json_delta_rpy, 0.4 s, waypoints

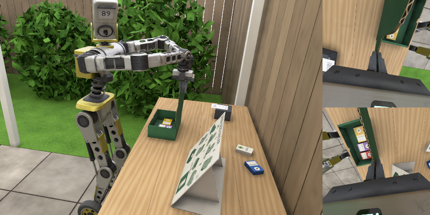R 518 -4 277, 0 0 -100, 100 7 0, 2. L 505 181 208, 1 -21 -98, -100 -7 0, 2. Base. Camera 751 -1349 749, -23 89 -39, 96 27 5

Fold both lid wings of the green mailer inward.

{"right": {"position": {"x": -4.7, "y": -0.9, "z": -0.8}, "rotation": {"roll": 0.0, "pitch": -7.5, "yaw": 0.0}, "grip": 0.00}, "left": {"position": {"x": 0.1, "y": 0.1, "z": 0.3}, "rotation": {"roll": 0.6, "pitch": 0.4, "yaw": 0.0}, "grip": 0.00}}
